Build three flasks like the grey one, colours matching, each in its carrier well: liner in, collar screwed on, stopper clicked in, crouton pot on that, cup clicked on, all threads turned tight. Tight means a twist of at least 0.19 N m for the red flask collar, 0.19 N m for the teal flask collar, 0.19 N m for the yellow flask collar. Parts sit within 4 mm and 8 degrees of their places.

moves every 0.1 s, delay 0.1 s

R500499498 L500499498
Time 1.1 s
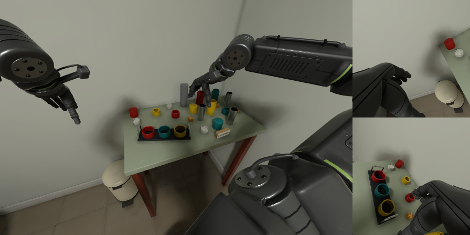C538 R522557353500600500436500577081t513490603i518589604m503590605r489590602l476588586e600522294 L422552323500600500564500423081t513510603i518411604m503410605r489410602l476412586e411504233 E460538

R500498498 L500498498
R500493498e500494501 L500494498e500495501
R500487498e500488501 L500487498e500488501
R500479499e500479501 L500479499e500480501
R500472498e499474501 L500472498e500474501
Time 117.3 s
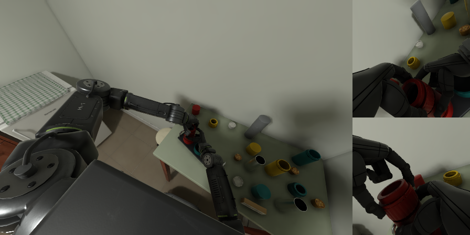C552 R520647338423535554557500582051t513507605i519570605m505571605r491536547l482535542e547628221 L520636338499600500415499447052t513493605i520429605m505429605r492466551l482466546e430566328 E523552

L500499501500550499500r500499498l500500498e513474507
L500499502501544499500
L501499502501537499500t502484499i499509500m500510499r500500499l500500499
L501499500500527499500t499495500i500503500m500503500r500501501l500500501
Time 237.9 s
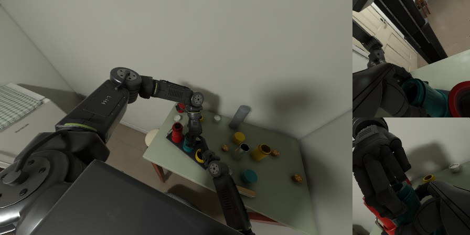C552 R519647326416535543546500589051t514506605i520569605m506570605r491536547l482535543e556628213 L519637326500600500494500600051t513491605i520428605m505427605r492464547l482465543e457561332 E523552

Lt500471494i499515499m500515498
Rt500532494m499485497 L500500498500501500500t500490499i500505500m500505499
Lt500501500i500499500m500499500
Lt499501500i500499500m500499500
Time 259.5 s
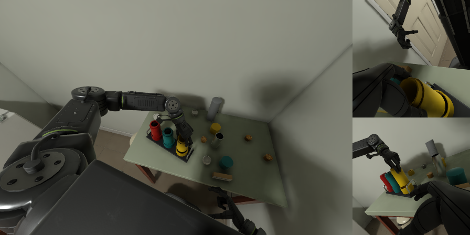C552 R534643257408534521522500598076t513495605i520583605m505584605r491534555l482533550e545605160 L508634320500600500435500576051t513493605i520430605m505430605r491464547l482465543e425572325 E523552

hold
hold
hold
L501499499
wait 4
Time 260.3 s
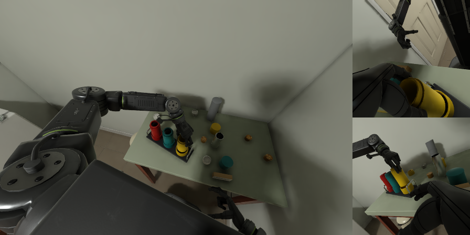C552 R534643257408534521522500598076t513495605i520583605m505584605r491534555l482533550e545605160 L508634320500600500435500576051t513493605i520430605m505430605r491464547l482465543e426573325 E523552

L500503497
L500507496
L499512496
L499515497
L500519498
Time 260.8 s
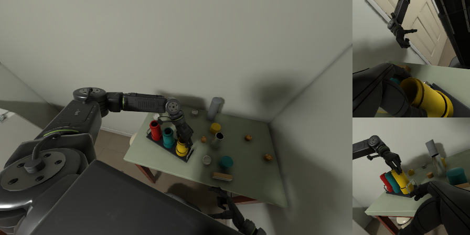C552 R534643257408534521522500598076t513495605i520583605m505584605r491534555l482533550e545605160 L508636320500600500435500576051t513493605i520430605m505430605r491464547l482465543e426573325 E523552

L500522499
L500521499
L500519499t501482498i499509499m500509498
L500512499t500494500i500503500m500503500
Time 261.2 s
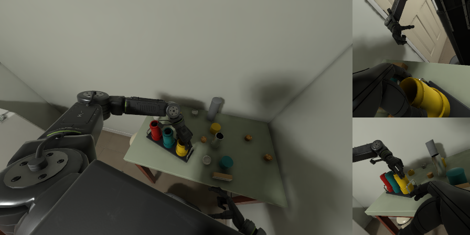C552 R534643257408534521522500598076t513495605i520583605m505584605r491534555l482533550e545605160 L508643319500600500435500576051t513493605i520430605m505430605r491464547l482465543e427576324 E523552

L500506499501501500500t500501500i500499500m500499500
Lt500501500i500499500m500499500
Lt500501500i500498500m500498500
Lt500502500i500498500m500498500
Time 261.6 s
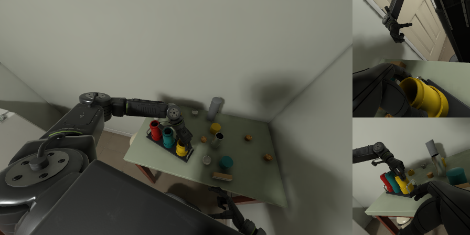C552 R534643257408534521522500598076t513495605i520583605m505584605r491534555l482533550e545605160 L508645320500600501435499576056t513496605i520428605m505428605r491464547l482465543e428578324 E523552

Lt500505500i500494500m500493500r500501501l500501501
Lt500508500i500491500m500491500r500500503l500500502
Lt499505500r500501504l500501503
Ll501503503
L500498499r500502503l501502504
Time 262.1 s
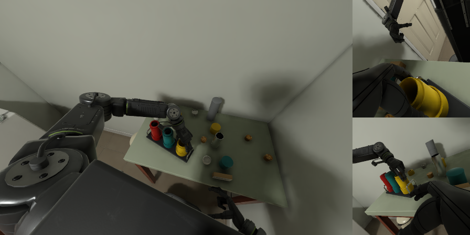C552 R534643257408534521522500598076t513495605i520583605m505584605r491534555l482533550e545605160 L508645320500600501435499576071t513503605i520419606m505419606r492465550l482465545e428578324 E523552

L500489499r500501503
L502478499500499500500r500501503l500500502
L510470501500497500500e502486506
L521468503500495500500t500498500i500502500m500502500r500500502l500500501e512486509
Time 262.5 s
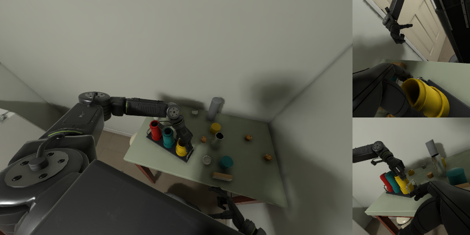C552 R534643257408534521522500598076t513495605i520583605m505584605r491534555l482533550e545605160 L509643320500600501435499576072t512503605i520418605m505418606r492466554l482467549e427577324 E523552

L539474507500491500500t500496500i500505500m500504500e527491512
L555482510500487500500m500504500e540498512
L566488512500484499500t500496500i500504500m500505500e551501512
L571491513500483499500t500498500i499500500m501500500e556501510
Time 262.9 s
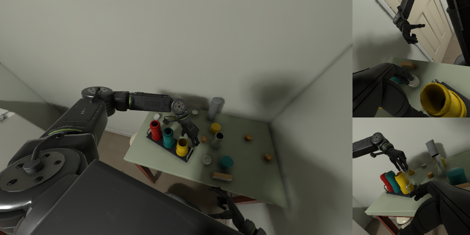C552 R534643257408534521522500598076t513495605i520583605m505584605r491534555l482533550e545605160 L518635321499600501430499571065t513499605i520422605m505422606r492466555l482467550e433574327 E523552

L573492513500482499500t500494500i499503500m500503499r500500499
L573492513500482499500t500499500i500502500m500502500r500500501
L571493513500482499500t500496500i500503500m500503500r500500499
L566495512500484499500t500501500i501500500m500501500r500500501
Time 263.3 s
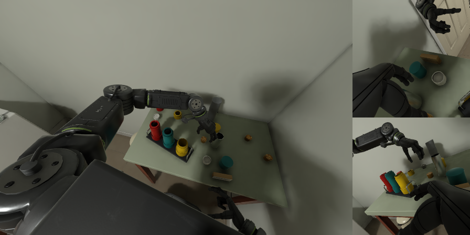C552 R534643257408534521522500598076t513495605i520583605m505584605r491534555l482533550e545605160 L539633326499600500418500557058t513495605i520425605m505425605r492466555l482467550e450574330 E523552

L552501509501487499500
L536507506501491499500
L520508503m500499500
hold
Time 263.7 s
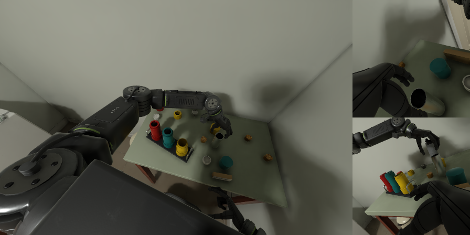C552 R533643257408534521522500598076t513495605i520583605m505584605r491534555l482533550e544605160 L556632329500600499411500545057t513496605i520425605m505426605r492466556l482467550e465575328 E523552

Li499500500
hold
hold
hold
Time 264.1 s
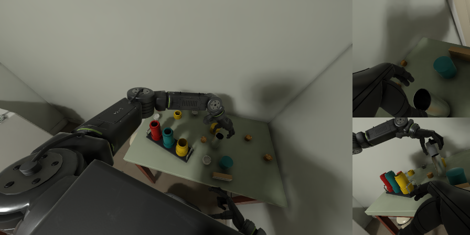C552 R534643257408534521522500598076t513495605i520583605m505584605r491534555l482533550e545605160 L559634329500600500410500543058t513496605i520425605m505425605r492466556l482467550e468576328 E523552

hold
L499500500
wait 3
L498507499
L498514499t500499500i500502500m500503500
L498520499t500497500i500504500m500505500e504507497
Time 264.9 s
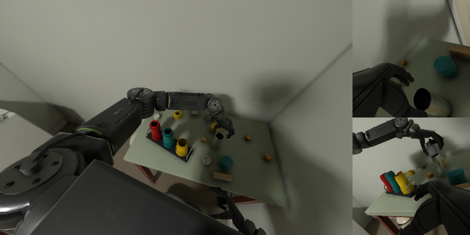C552 R534643257408534521522500598076t513495605i520583605m505584605r491534555l482533550e545605160 L559634330500600500410500543058t513496605i520425605m505425605r492466556l482467550e468576328 E523552

L499520499i500504500m500505500e504507496
L499515499t500496500i500505500m500505500
Lt500497500i500505500m500505500
Lt500497500i500505500m500505500
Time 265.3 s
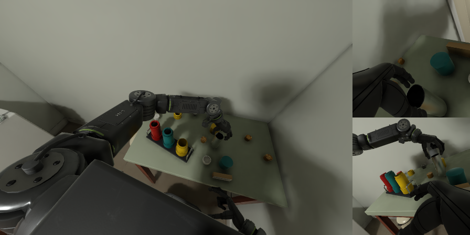C552 R534643257408534521522500598076t513495605i520583605m505584605r491534555l482533550e545605160 L559640330500600500410500543052t513494605i519429605m505430605r492466556l482467550e469579326 E523552

Lt500497500i500505500m500505500
Lt500496500i500505500m500505500
Lt500496500i500505500m500505500
Lt500501500i500505500m501500500
